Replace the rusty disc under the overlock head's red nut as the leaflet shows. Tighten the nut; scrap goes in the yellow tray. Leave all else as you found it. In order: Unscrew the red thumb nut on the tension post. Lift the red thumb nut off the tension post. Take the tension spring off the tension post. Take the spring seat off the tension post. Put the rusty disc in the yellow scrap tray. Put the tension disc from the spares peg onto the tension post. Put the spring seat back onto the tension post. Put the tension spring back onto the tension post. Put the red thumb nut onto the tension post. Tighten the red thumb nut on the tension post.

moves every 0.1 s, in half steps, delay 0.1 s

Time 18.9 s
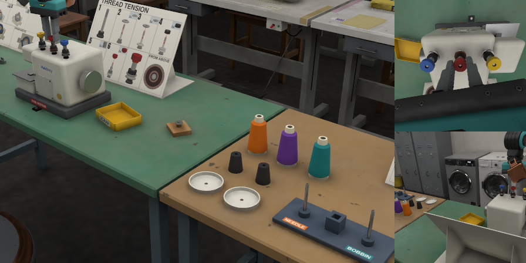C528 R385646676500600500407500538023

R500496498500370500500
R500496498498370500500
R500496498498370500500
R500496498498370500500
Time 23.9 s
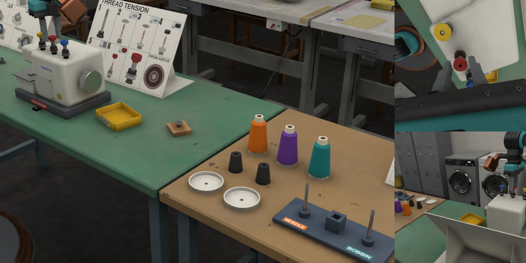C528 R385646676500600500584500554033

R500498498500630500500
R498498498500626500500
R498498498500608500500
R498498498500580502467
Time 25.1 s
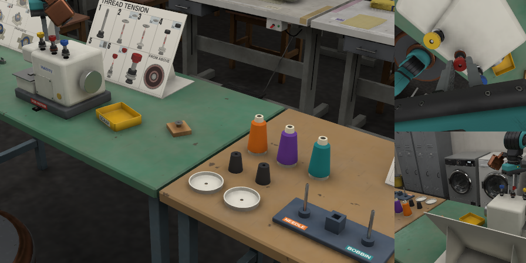C528 R385646676500600500592500540023

R500496498500368500500
R500496498500368500500
R500496498500370500500
R498496498500370500500
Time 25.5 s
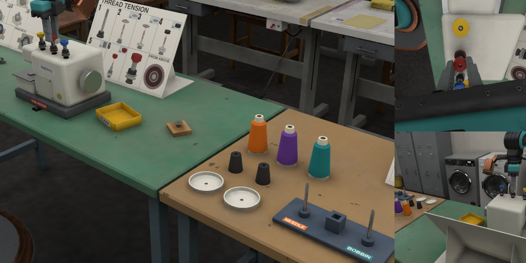C528 R385646676500600500543500590023

R498494498500370500500
R498494498500370500500
R499494496500370500500
R499494496500370500500
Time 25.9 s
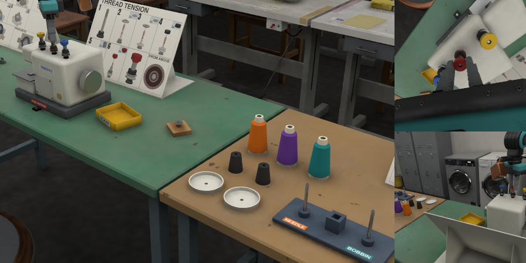C528 R385646677500600500464500593023

R499494496500370500500
R499494496500370500500
R499494496498370500500
R499494496498370500500
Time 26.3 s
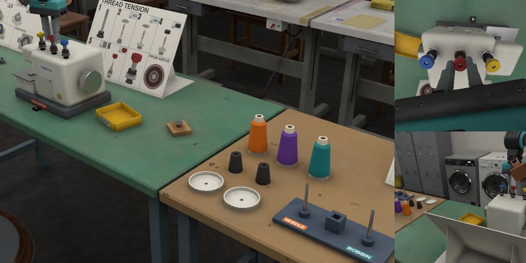C528 R385646677501600500404500529023

R499494496498370500500
R499494496498370500500
R499494496498368500500
R499494496498368500500
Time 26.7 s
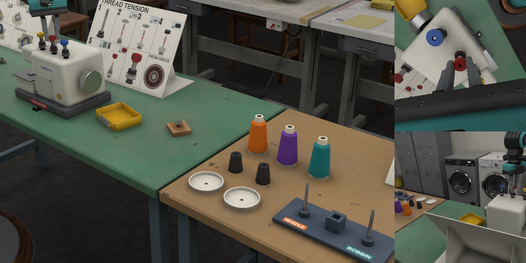C528 R385646677500600500413501451023

R499494496498370500500
R499494496498370500500
R499492496498370500500
R499492496498374500500
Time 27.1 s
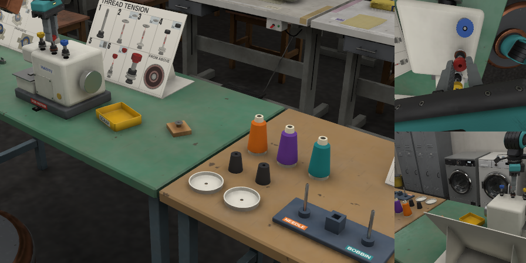C528 R385646677500600501476501403023

R500492498498392500500
R500492498498418498500
R500492498498452498500
hold
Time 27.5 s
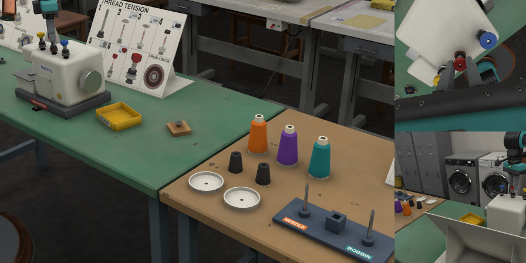C528 R385646676500600500538500408023

hold
R500492498500500500500
hold
hold
R498498498
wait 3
R500496498500522500510
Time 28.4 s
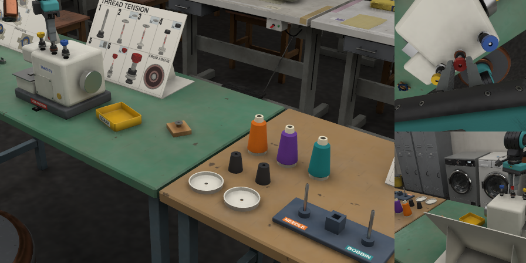C528 R385646676500600500543500410023

R500494498500548500500
R500494498500584500500
R500496498500610500500
R500498498500626500500
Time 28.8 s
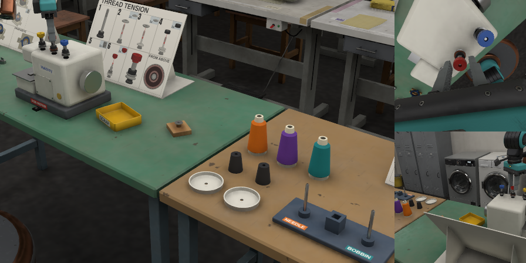C528 R385645676500600500519500402033

R500498498500630498500
R498498498502630498500
R498498498502630498500
R498498498502630500500
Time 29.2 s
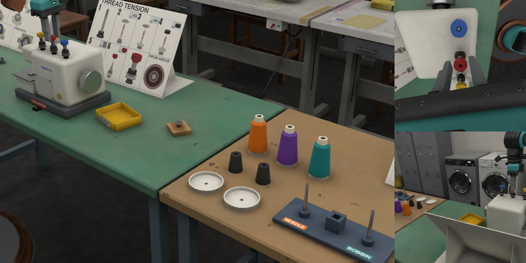C528 R385645676500600499444499417033

R500498498502630500500
R500498498502630500500
R498498498502630500500
R498498498500630500500
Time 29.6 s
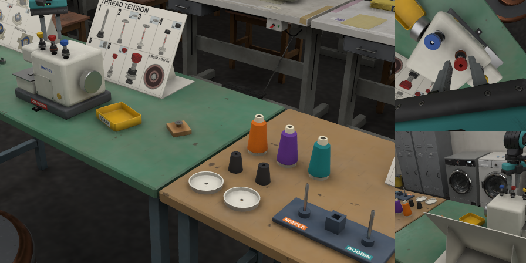C528 R385645676500600500401500484033

R498500498500630500500
R498500498500630498500
R498498498500630498500
R498498498500630498500
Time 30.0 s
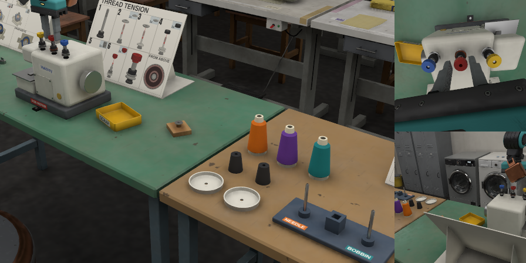C528 R385646676499600500415500552033

R498498498500630498500
R498498498500630498500
R498498498500630498500
R500498498500632500500
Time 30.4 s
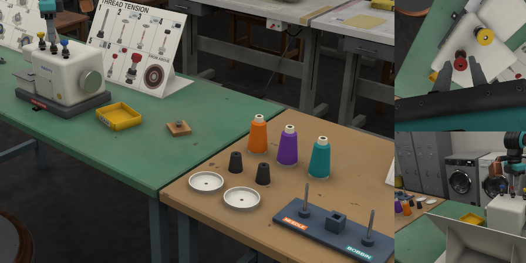C528 R385646676500600500489500599033

R500498500500632500500
R500498500500630500500
R498498498500630498500
R498498498500630498500
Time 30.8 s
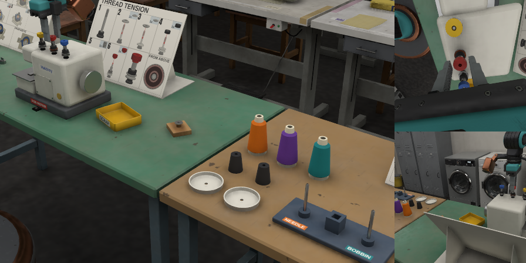C528 R385646676500600500565500576033

R498498498500630500500
R498500498500630500500
R500500498500626502500
R498498498500608500500
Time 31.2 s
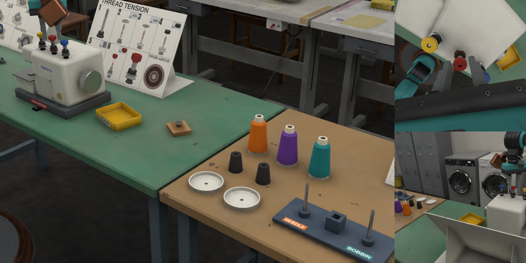C528 R385646676501600500600499506033

R500498498500578500467
R498498498500526500500
R498498498500474502500
R500498498500422502500
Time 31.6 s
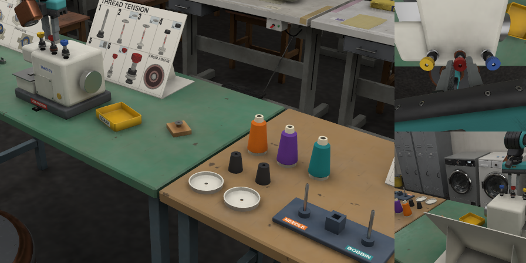C528 R385646676501600500589499455023

R500498498500390500500
R500498498500374500500
R500498498500370500500
R500496498500370500500
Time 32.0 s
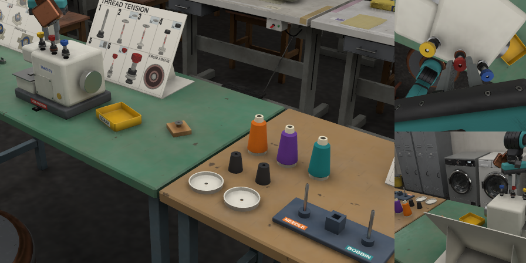C528 R385646676500600500599500511022

R500496498500368500500
R500496498500368500500
R500496498500370500500
R500496498500370500500
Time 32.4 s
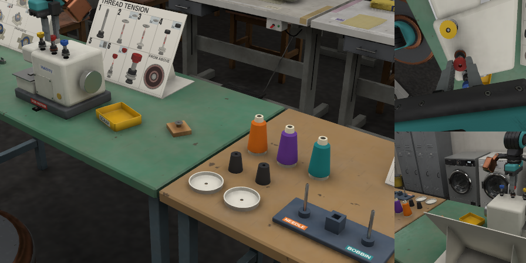C528 R385646676500600500560500580022

R500496498500370500500
R500496498500370500500
R500496498500370500500
R500496498500370500500
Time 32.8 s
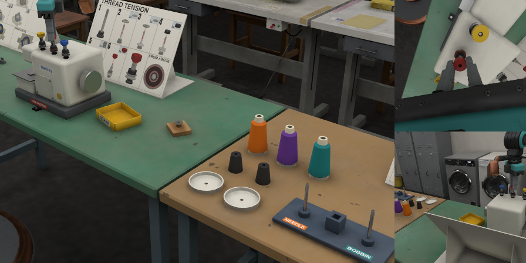C528 R385646676500600499484500599022

R500496498500370500500
R500496498500370500500
R499496496500370500500
R499496496500370502500
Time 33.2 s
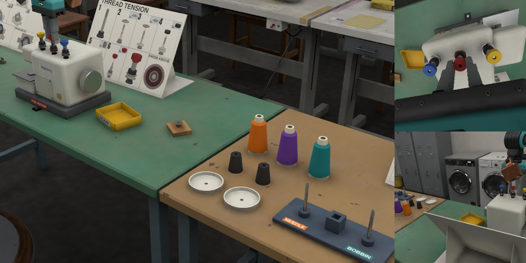C528 R385646677500600499417501556022

R499496496500370502500
R499494496500370500500
R499494496500368500500
R499494496498368500500
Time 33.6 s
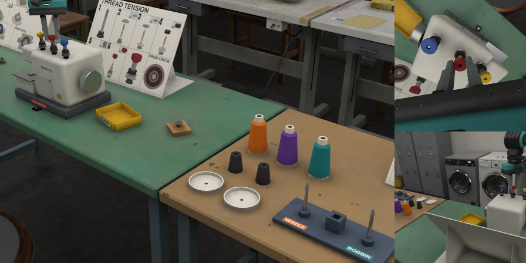C528 R385646677500600500402500479022

R499494496498370500500
R500494498498370500500
R500494498498370500500
R500498498498370500500
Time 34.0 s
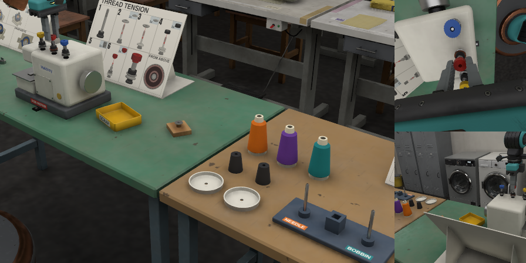C528 R385645676500600500448501414022

R500498498500374500500
R500498498500392500500
R500498498500418500500
R498498498498452500500
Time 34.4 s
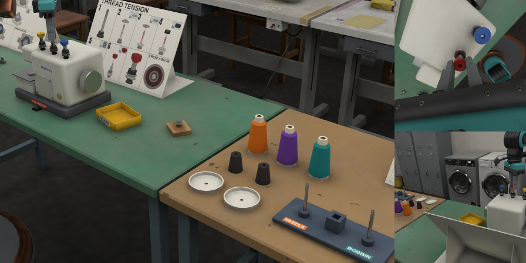C528 R385645676500600501523501403022

hold
hold
hold
R500486498
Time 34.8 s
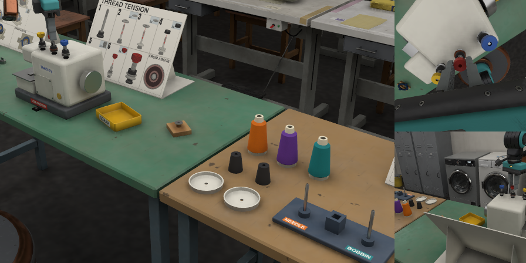C528 R385645676500600500543500410022

R500478498500508498500
R502474502500532498500
R505480507500560500500
R511490516502590500500
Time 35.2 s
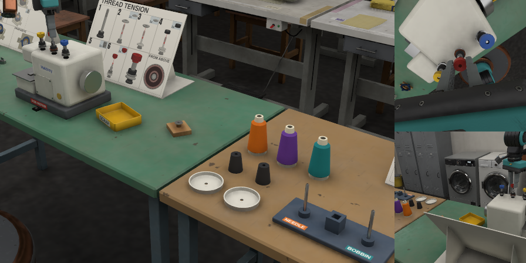C528 R385642676501600499537499407022

R518500521502606500500
R519510525502616500500
R520514523502620500500
R518516521502620500500
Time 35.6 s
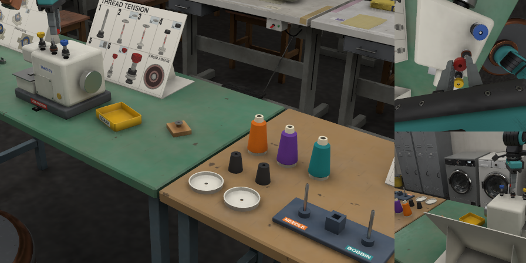C528 R388642680500600499478500403022

R516518520502620500500
R513524518502620500500
R513526516500622500500
R510528512500622500500
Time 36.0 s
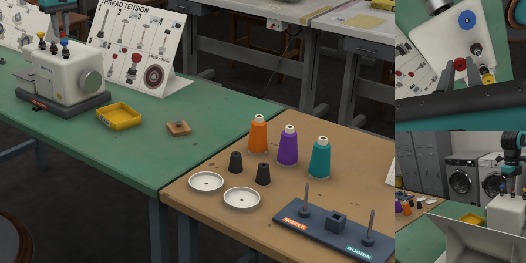C528 R391646684500600500417500444022

R510530510500620498500
R508532509502618498500
R505530505502612498500
R502524502502596498500
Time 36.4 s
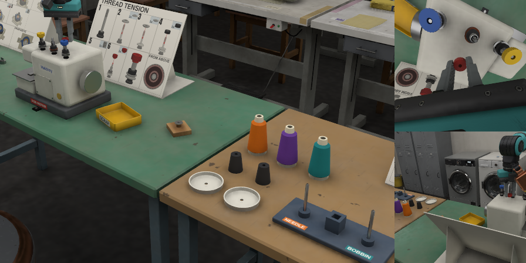C528 R394651686500600499401500516022

R500520500500574498500
R498516498500544500500
R498512498500522500500
R498506498
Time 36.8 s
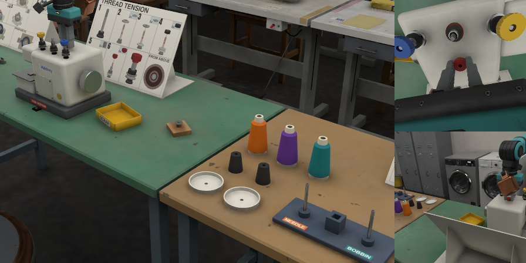C528 R394656687500600500421500561022

hold
hold
hold
R498498498500500500518
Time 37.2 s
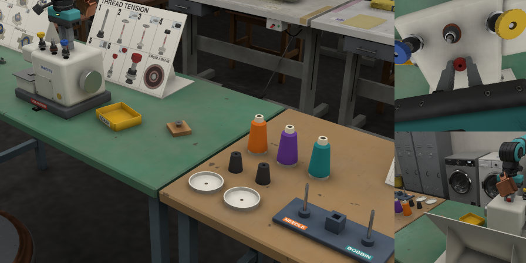C528 R394657687500600500423500564022

hold
hold
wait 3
R498490500504500497500
R498482498507500495500
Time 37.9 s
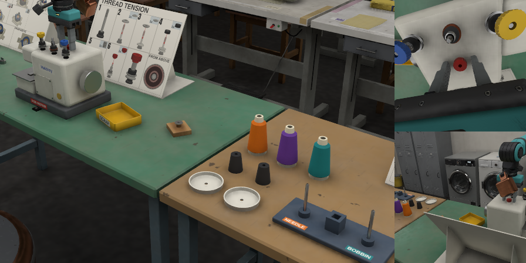C528 R394657687500600500423500564040

R495470495516500487500
R492464489523500480500
R487460484530500473500
R482462479533500470500
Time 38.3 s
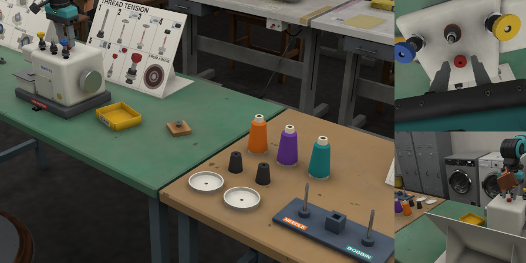C528 R394654687504600505423500564040

R477470473537500469500
R474480468537500469500
R472486466537498469500
R472490466534500472500
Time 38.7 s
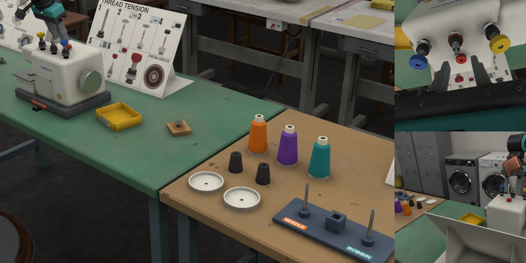C528 R391648683522594526423500564040

R475494474530500475500
R482498481523500480500
R492504491516500487500
R502510500
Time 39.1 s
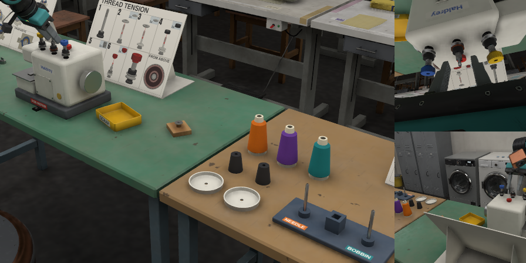C528 R386647678537581545423500564040

R505510505504500497500
hold
R500500500
R500498498500500500460
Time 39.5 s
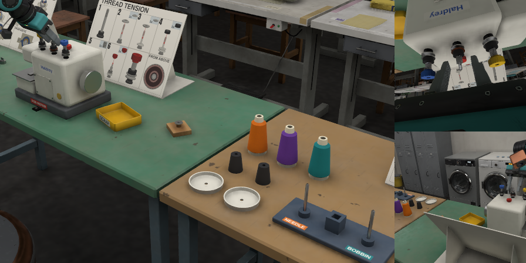C528 R386648678540578548423500564040

hold
hold
hold
hold
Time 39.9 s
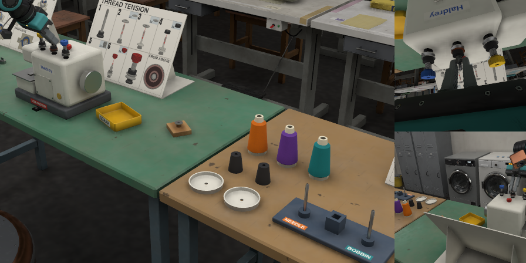C528 R386648678540578548423500564011

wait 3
R500486498
R500470498
R500452498
R502446500
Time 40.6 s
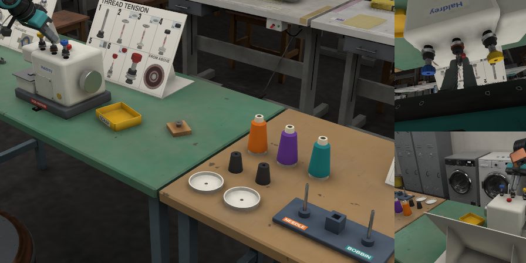C528 R386645678540578548423500564011

R518460513
R539486526
R564516544
R580534553
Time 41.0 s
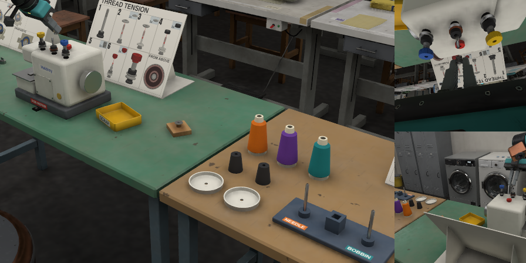C528 R390640681540578548423500564011

R583546557
R576550550
R552550534
R529546517
